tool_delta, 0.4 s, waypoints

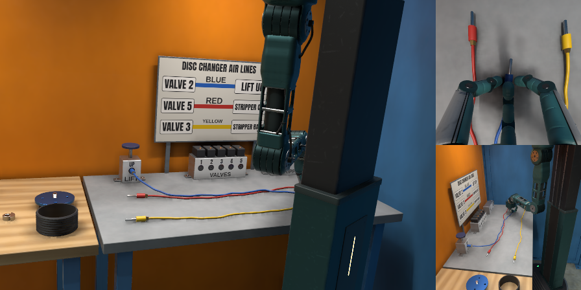R 385 492 1431, 41 91 9, -19 19 -96, 20, tips 0 -22 153, 19 11 153, 10 -6 134. Base. Camera 1356, 2 24 97, 100 -8 0

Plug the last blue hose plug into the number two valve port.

R499500501500500500491t500508500i494496500m500500500 B500500500
